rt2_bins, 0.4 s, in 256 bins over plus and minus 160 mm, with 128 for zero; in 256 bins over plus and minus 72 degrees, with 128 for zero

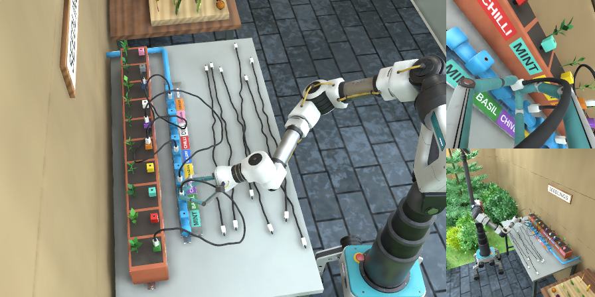R 780 -57 869, 88 2 -48, 25 -87 43, 11, tips 0 -12 198, -7 7 193, -12 4 198. Base. Camera 644 887 2294, 0 -62 -78, -100 0 0

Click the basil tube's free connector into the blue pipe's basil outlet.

0 127 128 120 129 126 128 135 128 140 118 115 120 113 142 120 112 128 128 128
